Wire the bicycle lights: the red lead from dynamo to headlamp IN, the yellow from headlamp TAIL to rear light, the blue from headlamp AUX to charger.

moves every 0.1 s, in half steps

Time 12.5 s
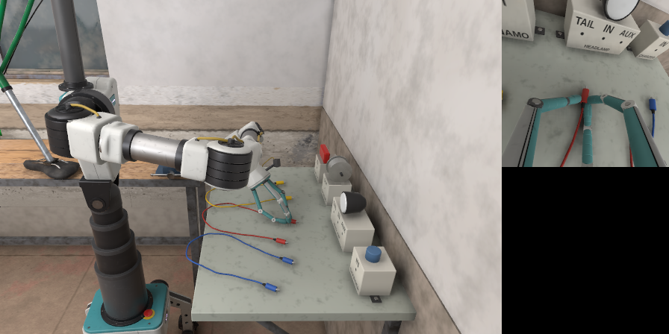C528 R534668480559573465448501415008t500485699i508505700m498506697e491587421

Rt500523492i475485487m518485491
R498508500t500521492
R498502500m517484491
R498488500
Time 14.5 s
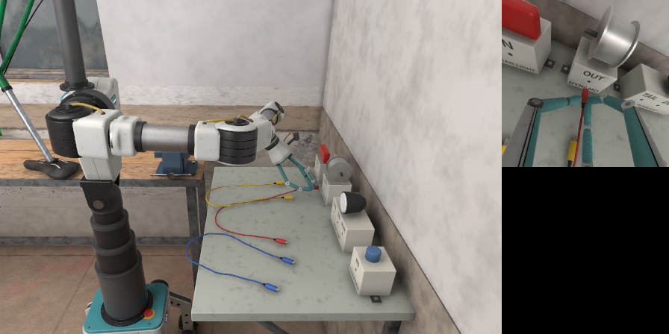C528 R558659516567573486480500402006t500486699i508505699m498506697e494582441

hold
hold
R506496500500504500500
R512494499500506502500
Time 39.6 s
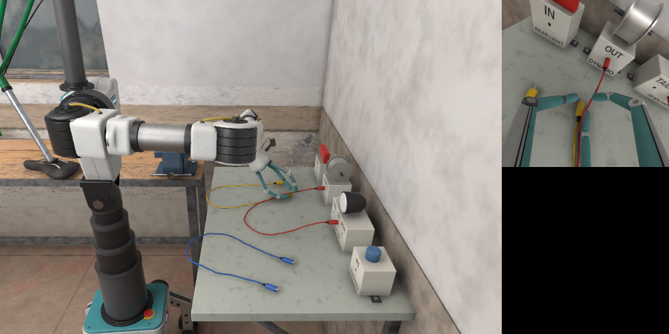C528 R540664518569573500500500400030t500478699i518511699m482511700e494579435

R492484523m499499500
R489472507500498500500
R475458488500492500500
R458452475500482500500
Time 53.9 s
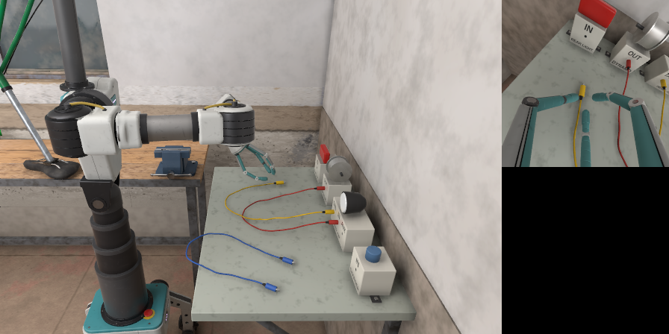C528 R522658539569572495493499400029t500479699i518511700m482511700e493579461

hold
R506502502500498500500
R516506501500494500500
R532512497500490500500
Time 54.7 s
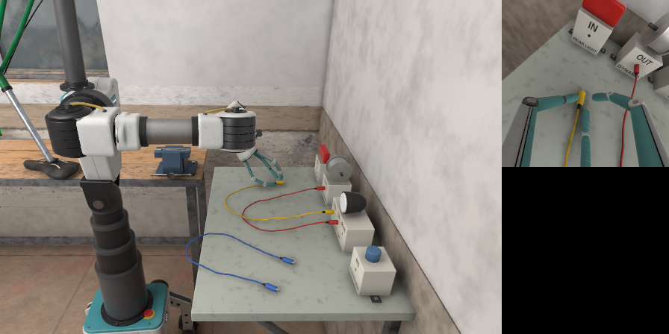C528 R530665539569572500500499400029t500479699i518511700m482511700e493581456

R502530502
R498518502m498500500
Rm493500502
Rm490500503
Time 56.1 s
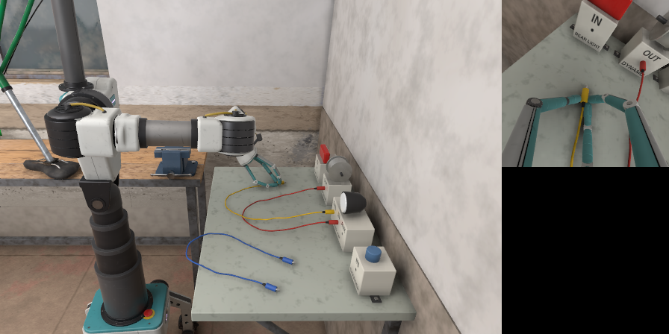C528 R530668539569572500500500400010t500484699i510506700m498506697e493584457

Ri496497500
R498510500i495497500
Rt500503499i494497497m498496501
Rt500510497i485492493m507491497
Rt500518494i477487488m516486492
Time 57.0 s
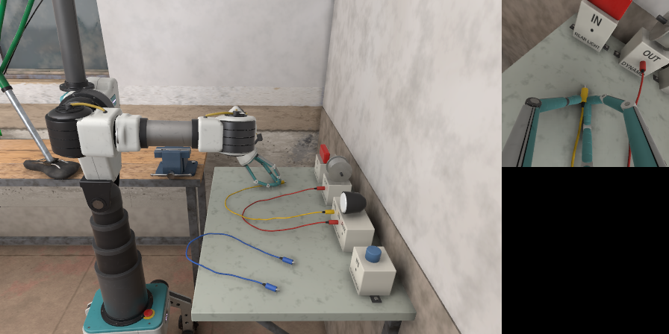C528 R530668539569572500500500400006t500485698i507504699m499505697e493583457

R528444526500508500500t500512497i483491493m510490495
R554452546500516500500
R575468562500520500500
R588482573500524498500t500513496i483490492
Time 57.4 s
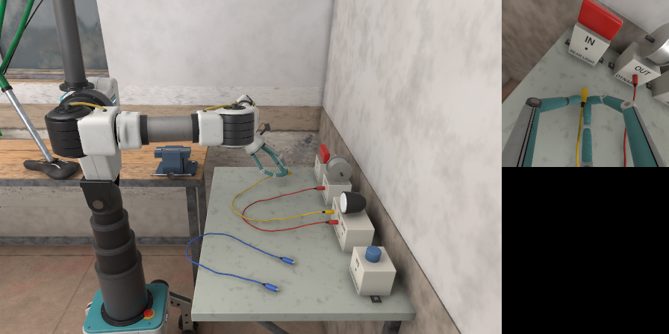C528 R538659545569573495493500400006t500485698i507504699m499505697e492580463

R586492569500522498500t500514495i482490491m512489493
R579498558500520498500t500516494i479488490m514488492
R567498539t500518494i477487489m517486491
R554498522500506498500t500518493i476486487m518485490
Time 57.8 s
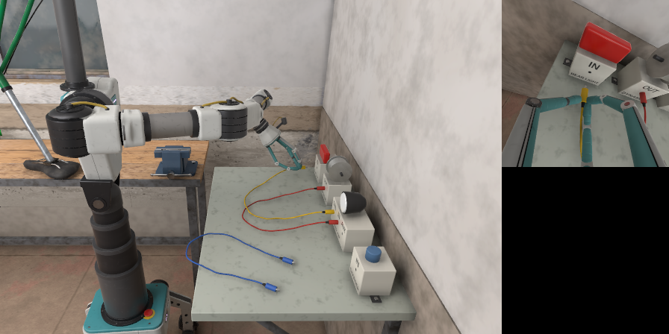C528 R553659554568572486480499402006t500486698i507504699m499505697e488583479

R535498507
R518498503t500512496i483490492m511490494
hold
hold
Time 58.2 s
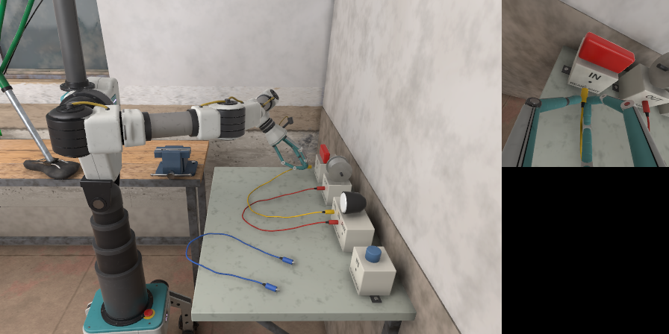C528 R558659555568572485480499402006t500485698i507504699m499505697e487584482

hold
R504498496502506498500
R509498491502510498500
R511498491
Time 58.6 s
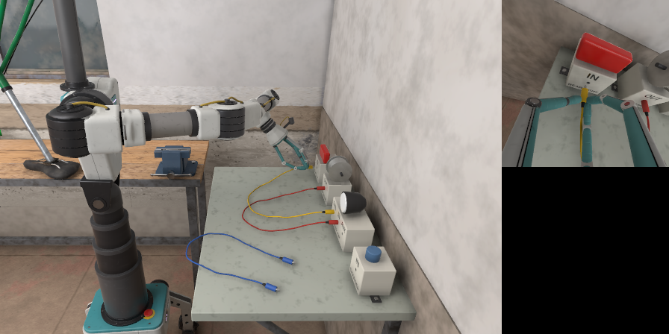C528 R558659555568572484477500403006t500485698i507504699m499505697e486584482

R512496495500506498500
R510496497
R510498499
R510498499
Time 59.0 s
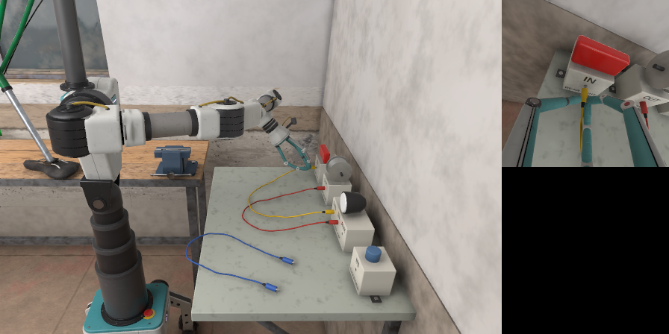C528 R561659554568571482475500403006t500485698i507504699m499505697e486584483

R510498499
R512496499t500513496i483489491m512489493
R512498499t500515495i480487490m515487492
R512498499500500500500t500517494i478485488m518485490
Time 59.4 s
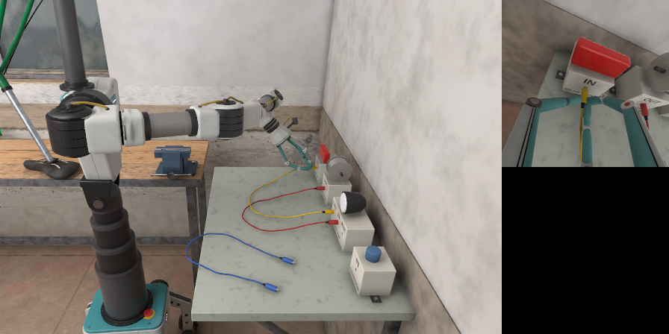C528 R562659554568571482475500403005t500486698i506504699m498505697e486584484

Rt500518494i478485488m519485490
hold
Rt500517494
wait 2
R510496497
R514496495
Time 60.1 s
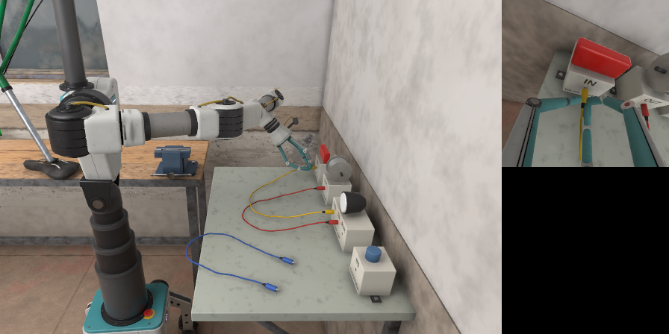C528 R562659554567572482475500403005t500486698i506505699m498505697e485584484

R518496497
R520498496
R518498497
Ri478484488m519483489
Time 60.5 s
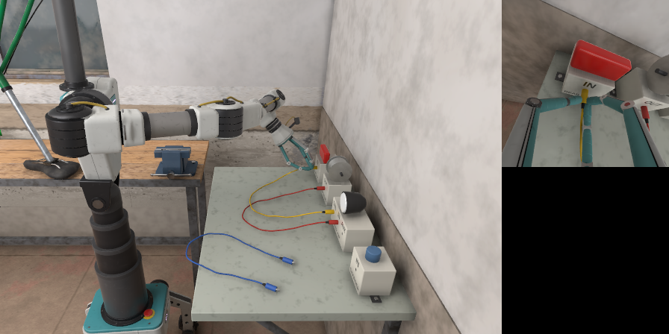C528 R563659554567572482475500403005t500487697i506505699m498506697e485584484

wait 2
R504498498
R498498498
R494498498
R494498500
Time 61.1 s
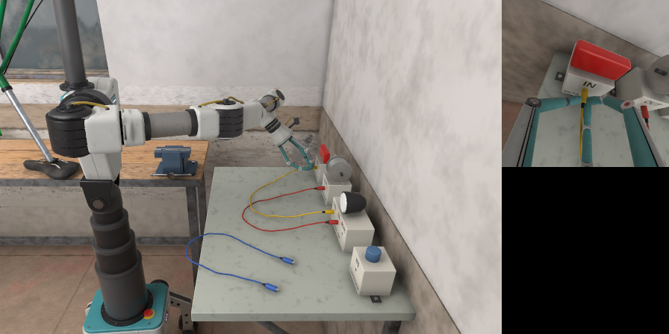C528 R563659554568572482475500403005t500486698i506504699m498505697e485584484

R494498500
Rt499511498i485489493m511490495
hold
Rt499512497
Rt499512496
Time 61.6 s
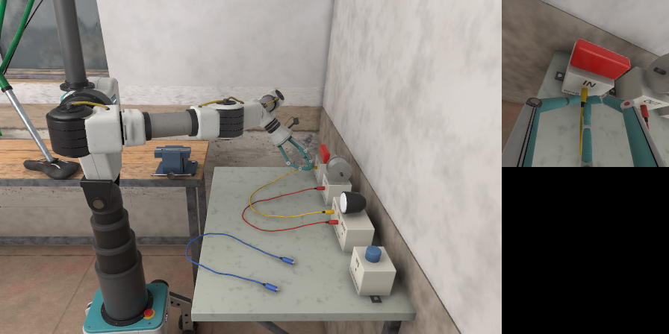C528 R563659554568571482475500403006t500485699i508504699m499505697e486584484

hold
Rt500506498i492495496m505495497
R498498502t500500501i500499500m500499500
Rt500499500i501500500m499500500
Rt500498500i501501500m498501500
Rt500498500i501501500m498501500
Rt500497500i502501500m497501500
Rt500493500i510506499m486505501
Rt500495500i509505500m483505502
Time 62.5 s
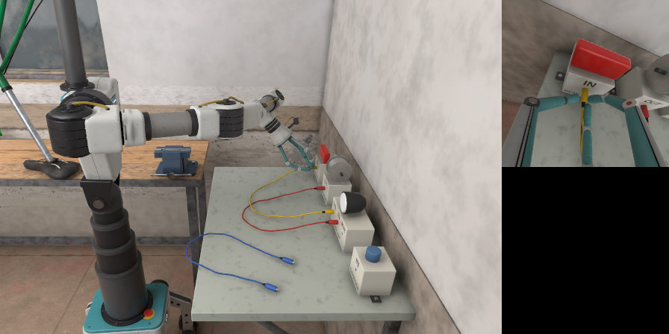C528 R563659554568571482475500403013t500481699i511506700m496507697e485584484

Rt500498501m488503502
Rt500502500
Rt500502500
R498496500
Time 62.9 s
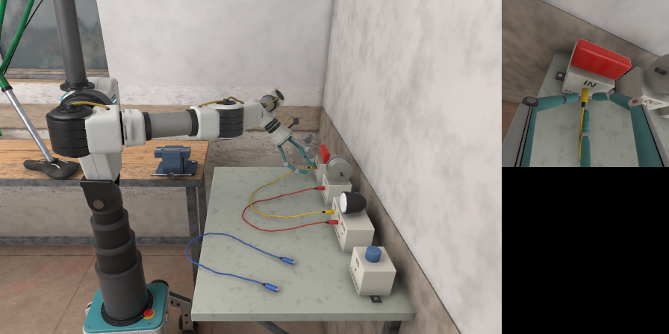C528 R563659554568571482475500403030t500478699i519510700m481511700e485584484

R492486501
R486474499
R475460488
R466456471
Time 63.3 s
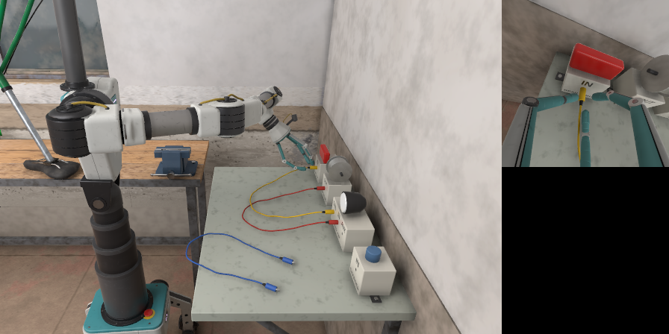C528 R560654553568571482475500403030t500479699i519510700m481511700e486582483

R459460439500504500500
R455468413500506500500
R453478393500510502500
R455484383500510502500
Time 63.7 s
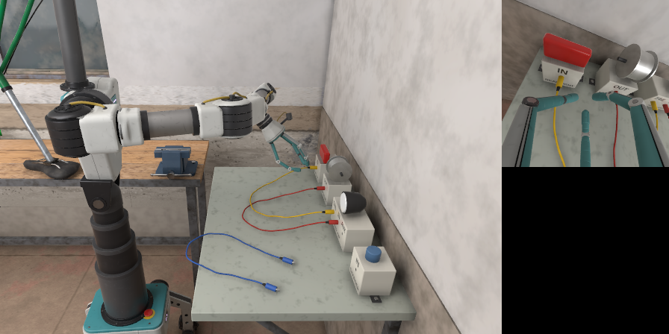C528 R553649538567571481472501404030t500479699i519510700m481511700e491577468

R456490379498512502500
R458494377498512502500
R458496377498514502500
R458498379500514502500
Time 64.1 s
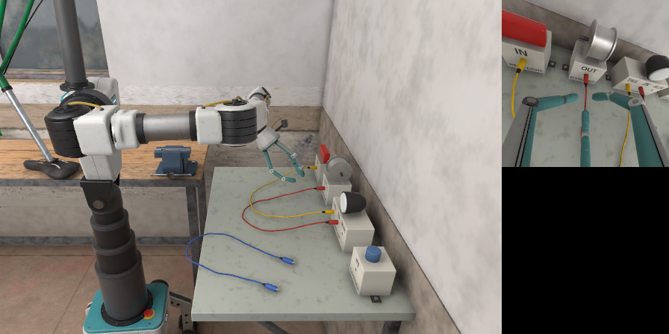C528 R546649516565572476465501406030t500479699i519510700m481511700e494574450

R460498381500516502500
R460498381498516502500
R460498381498516502500
R460500379498514502500
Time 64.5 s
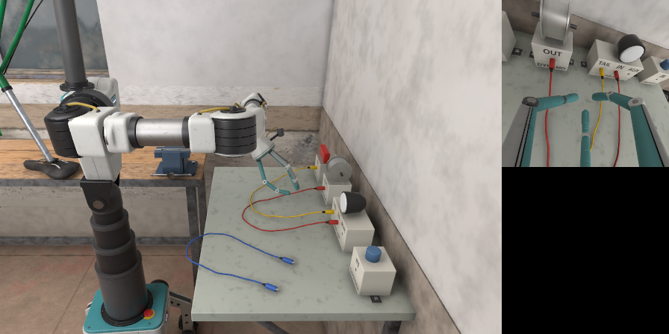C528 R539649495562572471457500410030t500479699i519510700m481511700e493572433

R460502379500514502500
R460502379500514502500
R460502381500514502500
R460504381498514502500
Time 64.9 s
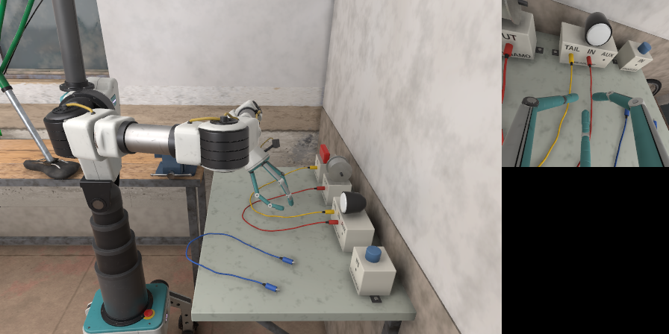C528 R532649474559573467451501413030t500479699i519510700m481511700e489572415

R460506381498514500500
R460508381498514500500
R461514383500512500500
R463518389500510502500
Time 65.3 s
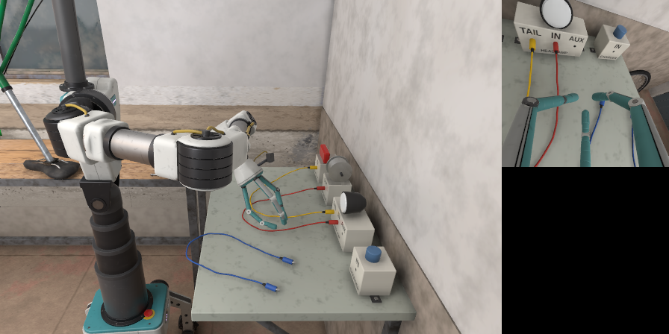C528 R525652453557573462444500417030t500479699i519510700m481511700e482572397

R468526404500508502500
R472528420498506502500e453508434
R479528441498504500500e464506453
R485520461
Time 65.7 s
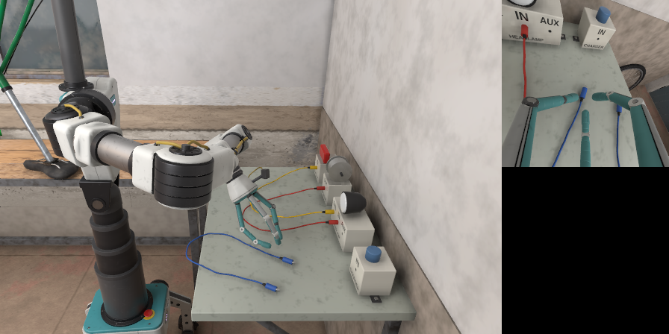C528 R521657439555574460442500419030t500479699i519510700m481511700e473574385

R490512479
hold
hold
hold
R506502500500502500500
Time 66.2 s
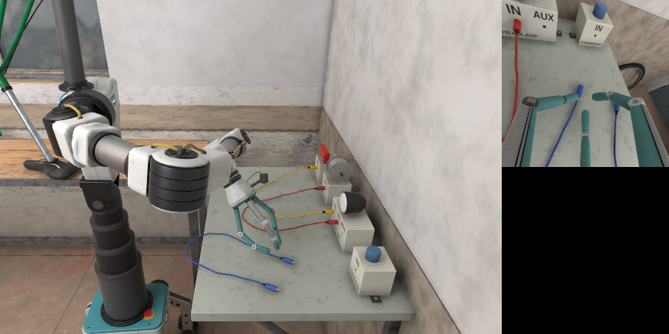C528 R520658437555573460442500419030t500479699i519510700m481511700e472574383

R516506497
R527514492500504500500
R533520489500504500500
R529530492500504500500
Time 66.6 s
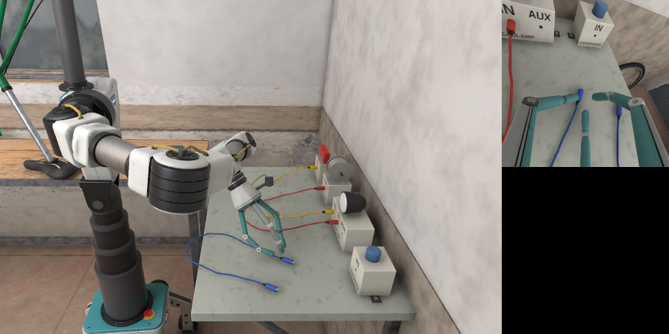C528 R524660435554574459440500420030t500479699i519510700m481511700e472575383

R520536494
R508536499
R500530500
R498516502
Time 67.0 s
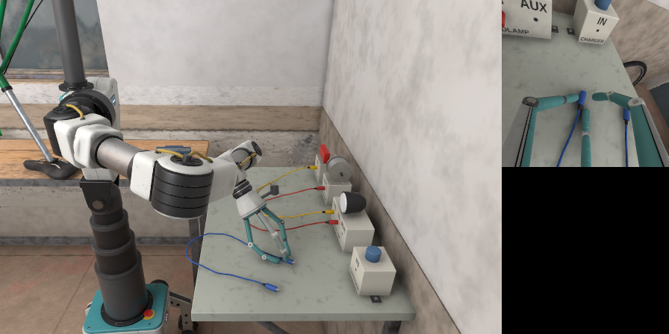C528 R527666434553574459439500421027t500479699i519510700m486510698e473578384

Rm495500502
Rm491501503
Rm489501503
Rm487501504
Rm485501504
R500506500t500504500i495498500m496497503
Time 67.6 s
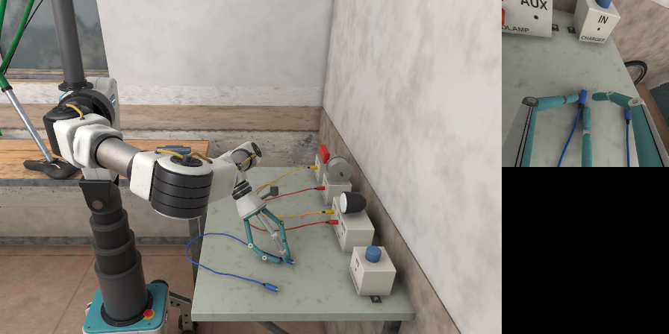C528 R527667434553574459439500421025t500479699i519510700m489510697e473579384

R500510502m498497502
R500514502t500504500i495497500m498497502
R500512502t500504500i495497500m498497502
R500510500t500504500i495497500m497497503
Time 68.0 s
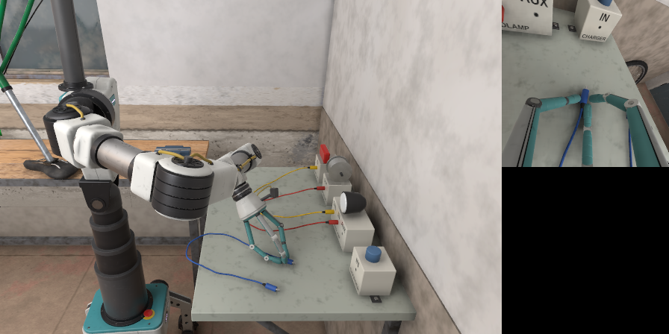C528 R527668435553574459439500421013t500483699i513507700m496507696e473579384

R500508500t500499500i495497500m492500503
Rt500499500i495497500
Ri495497500
R500508500t500504499i494497497m498496501
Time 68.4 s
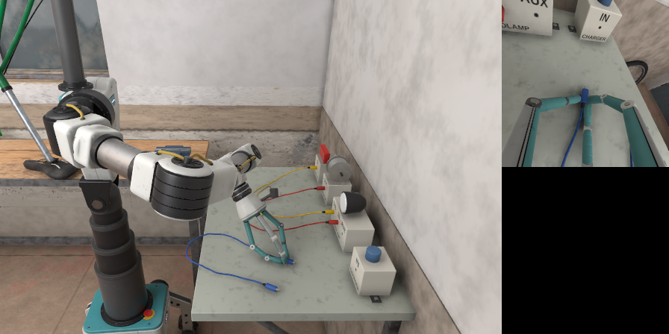C528 R527668435554573459439500421009t500484699i509505700m498507696e473579384

Rt500512496i485491493m507491497
Rt500520493i477486488m516485492
Rt500521492i475485487m517485491
R498500498t500519493
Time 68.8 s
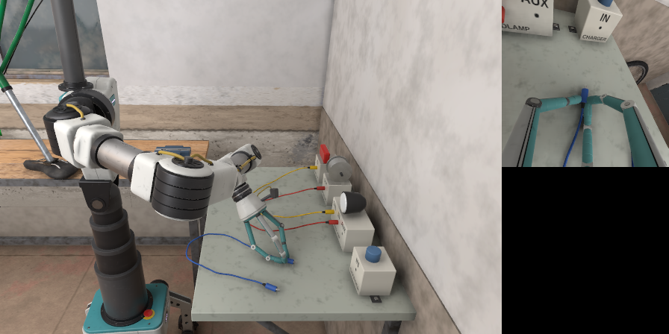C528 R527668435554573459439500421006t500485698i508504699m499506696e473580384

R498488498
R502472502
R509452507500494500500
R524444518500486500500t500513496i483490492m508489496
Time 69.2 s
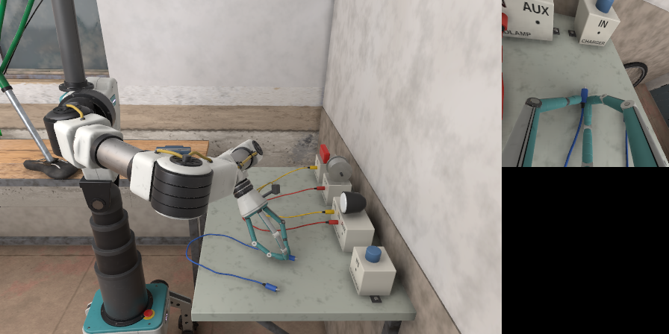C528 R528664435554574460441500420006t500486698i507504699m499506696e472578384

R545450531500476500500
R563466539500468500500m509489496e498474500
R574480546500462500500
R578488548500460498500
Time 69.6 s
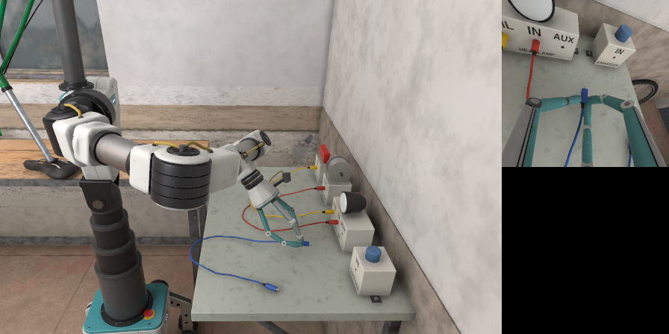C528 R540659442561574470456500410006t500485698i507504699m499505697e472573384

R578494548500460498500
R578494542500462498500
R573496536500468500500
R560498525500478500500t500515495i481489490m512488493
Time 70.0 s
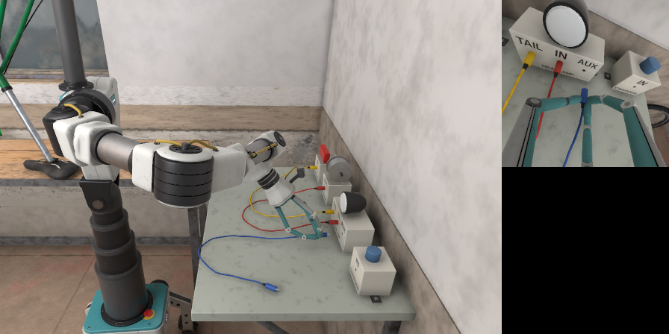C528 R554658450565574483476499403006t500485698i508504699m499505697e473573385

R547498516t500513496i483490492m510489494
R533498507
Ri483491492
hold
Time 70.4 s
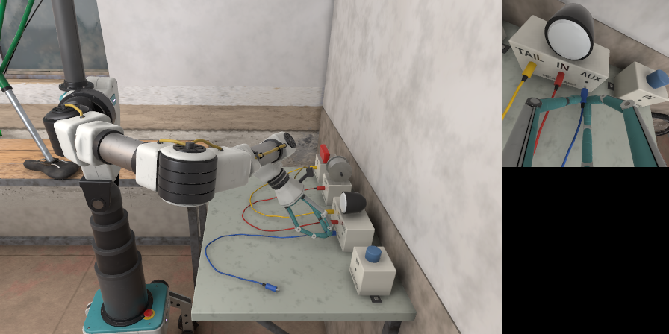C528 R559658451566574485479499402006t500485698i508504699m499505696e475573387

hold
hold
R502498504500508500500
R506496506500514500500
R511496507500514500500
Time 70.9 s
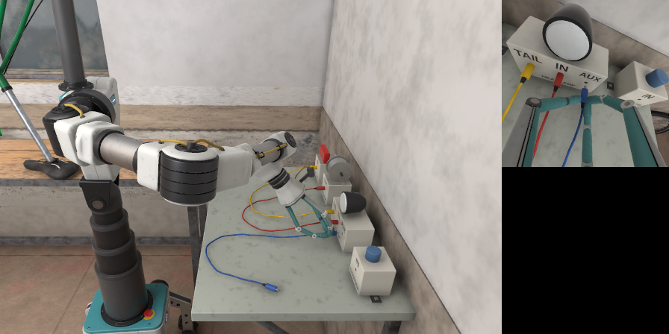C528 R560658451565574483476500403006t500485698i508504699m499505696e476573388

R510496503
R508498501e504496506
R508498499
R508498501
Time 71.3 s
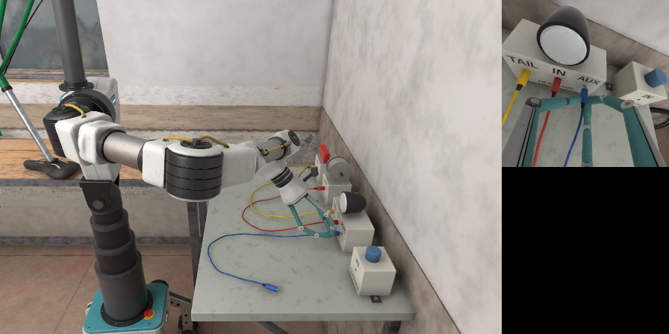C528 R562658451565574481472500404006t500485698i507504699m499505696e477573390

R510496501
R512496501t500514496i482489492m511488494
R514496499t500516495i480488490m514486492
Rt500518494i478487489m516485491
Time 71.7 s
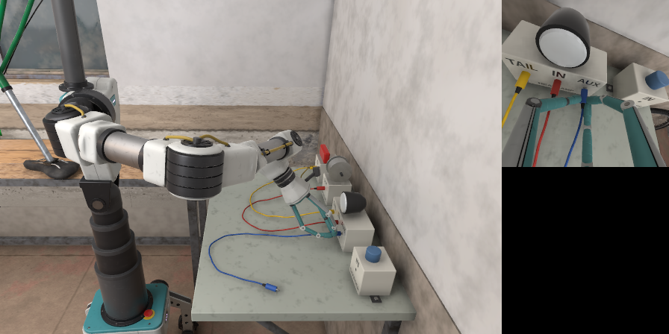C528 R563658451565574481472500404006t500485698i507504699m499506696e478573391

Rt500519494i477486488m518484490
hold
Rm517484490
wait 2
R510498501
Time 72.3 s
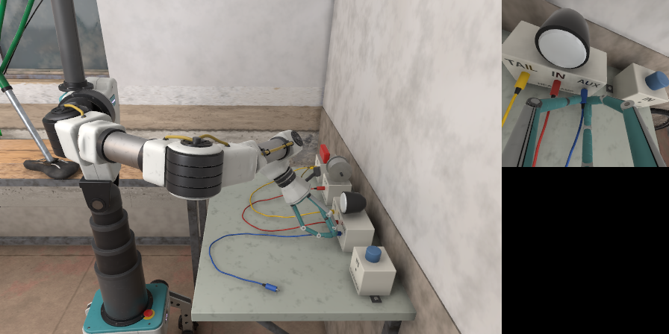C528 R563658451564574481472500404006t500486698i507504699m499506696e478573391

R512498501
R514498503
R516498501
hold
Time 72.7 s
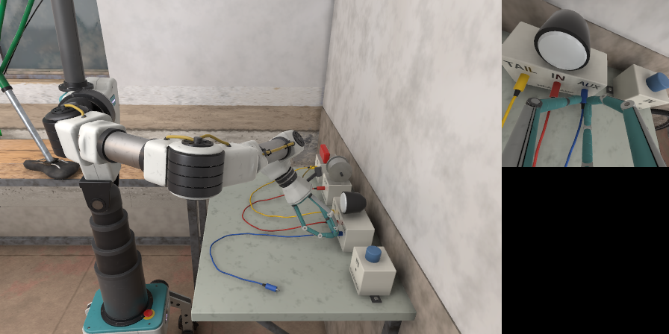C528 R564659451564574481472500404006t500486698i507504699m499506696e478573391

hold
hold
R504496500
R498496500
R496496500
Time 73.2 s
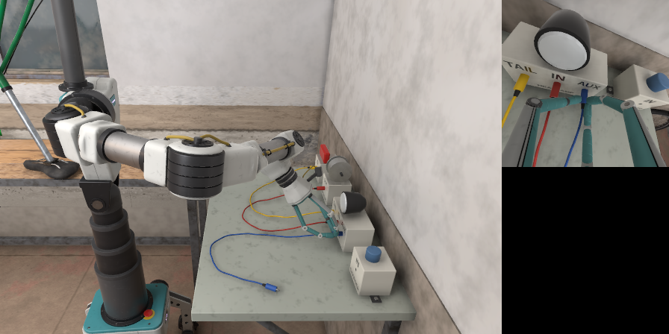C528 R564659451564574481472500404006t500486698i507504699m499506696e478573391

R494496500
R494496500
Rt499515495i481488490m514486492
Rt499512496i485490492m510488494
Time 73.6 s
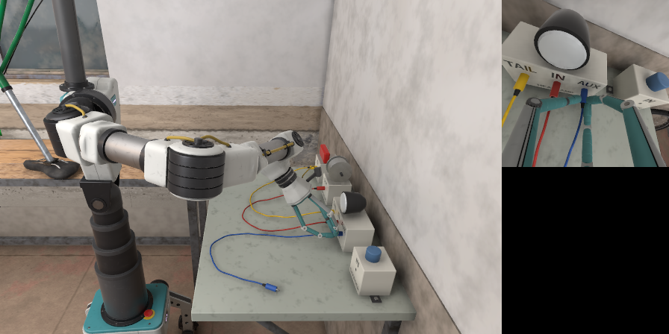C528 R564659451565574481472500404006t500485699i507503699m499505696e478573391

Rt499515495i482489491m512487493
Rt499518494i479488490m514486492
Rt499516495i482490491m512487493
Rt500508498i491495496m506493497
R498496502t500499500i500499500m500499500
Ri501500500m499500500
Rt500499500i501501500m498501500
Rt500499500i501501500m498501500
Rt500498500i502501500m497501500
Rt500493500i509505500m488505502
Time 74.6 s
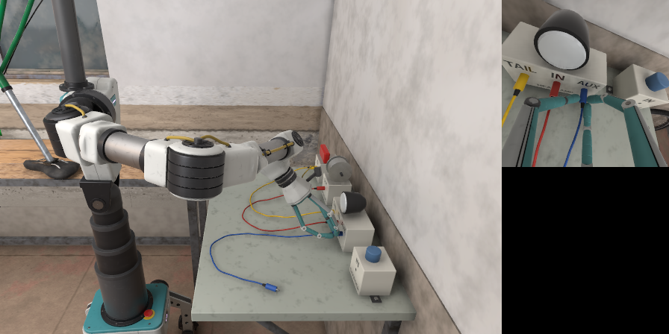C528 R564658451565574481472500404011t500481699i510504700m496506697e478573391

Rt500494500i509506500m487504502
Rt500497500m489503502
R496496502t500502500
R492486503t500503500m497501501
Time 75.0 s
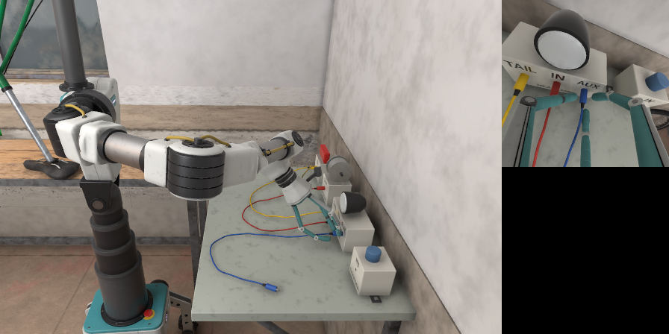C528 R564658451565574481472500404030t500476699i518510700m484510699e478573391

R484474501
R470458496
R455452488500502500500
R433458469500506500500
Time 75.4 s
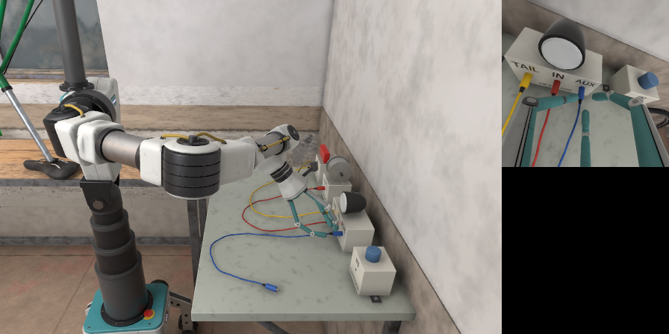C528 R560653450565574481472500404030t500479699i519510700m482511699e476571388

R416472452500510500500
R403486437500516500500e449492442
R398496430500518500500e445494442
R396502428500522502500
